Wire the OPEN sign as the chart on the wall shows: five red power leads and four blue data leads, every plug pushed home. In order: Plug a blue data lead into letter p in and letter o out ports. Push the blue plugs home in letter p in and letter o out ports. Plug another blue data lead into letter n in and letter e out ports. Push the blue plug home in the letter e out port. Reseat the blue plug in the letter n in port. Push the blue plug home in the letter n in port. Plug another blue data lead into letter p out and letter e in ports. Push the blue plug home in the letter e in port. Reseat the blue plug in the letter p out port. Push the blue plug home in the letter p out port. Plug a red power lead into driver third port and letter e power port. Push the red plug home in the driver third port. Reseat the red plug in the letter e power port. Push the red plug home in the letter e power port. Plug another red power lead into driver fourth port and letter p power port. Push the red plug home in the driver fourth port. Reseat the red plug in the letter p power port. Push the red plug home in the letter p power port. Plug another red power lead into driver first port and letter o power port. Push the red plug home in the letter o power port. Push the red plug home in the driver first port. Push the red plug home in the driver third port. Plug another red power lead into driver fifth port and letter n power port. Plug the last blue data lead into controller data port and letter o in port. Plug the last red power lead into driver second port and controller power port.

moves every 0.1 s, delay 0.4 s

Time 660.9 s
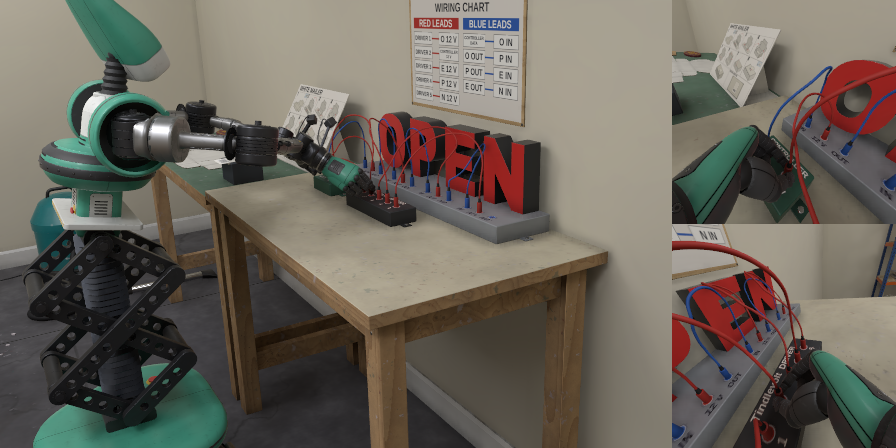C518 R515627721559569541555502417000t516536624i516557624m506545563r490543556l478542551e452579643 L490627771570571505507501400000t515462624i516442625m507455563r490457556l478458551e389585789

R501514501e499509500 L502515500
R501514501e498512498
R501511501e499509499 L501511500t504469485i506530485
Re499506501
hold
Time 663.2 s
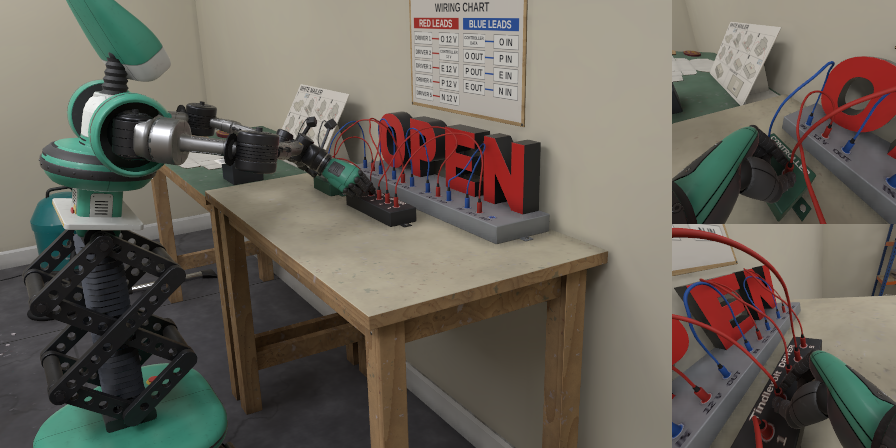C518 R515629721559570541555502417002t516535623i516558625m506545563r490543556l478542551e451582643 L489629771570571505506501400001t517464624i516441625m507455562r490457556l478458551e388586789

R483491489t500499500m500500502r500499502l500499501 L480491499t499502500m500500502r500502502l500501501
R478488485t499498500i499501500m500499505r500497503l500499504e498493482 L474488498t499503500m500501507r500501504l500500503
R478485485t499498501i499502501m500498507r500498507l501498506e497491482 L474485498m499500506r500503505l500501504e489492517
R481484487m500499504r500500505 L477484498t499502500m499502506r500501506l501503504
R489488492i500501500m500500502r500500503l500500502 L486489499m500502504l501502505
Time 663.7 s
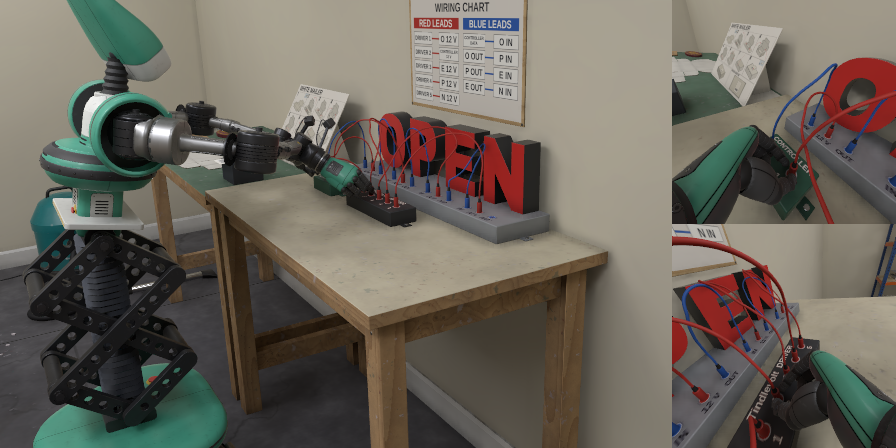C518 R512627719559570541555503417004t516534624i516560625m506545563r490543556l478542551e451582639 L486627770570572505506501400004t517466624i516438625m507455562r490457556l478458551e386585793

R495496496m500500502r500500502l500500502 L493496499m500500505r500499503
R499499499r500500502 L498499500m500500502r500500502
Rm500500502r500500502l501499503 Li499499500m500499502r500500502l500500501
Rm500500502r500500502 Ll500500501
R499500500m500500502
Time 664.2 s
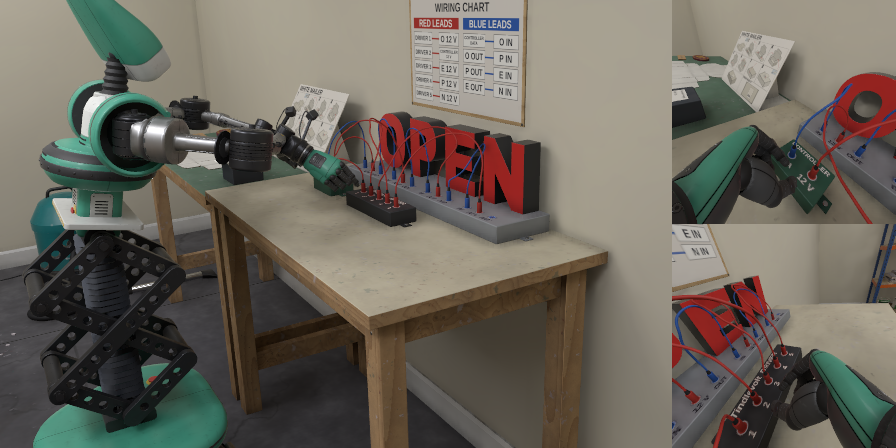C518 R503620713559570541555502417007t515531624i515562626m506544569r490541562l479539557e449579632 L475620770570571505506501400006t516469624i516438625m506457570r490460563l479461557e382582799

Rm500500502r500499501
Rm500500502
R500501500
hold
hold
hold
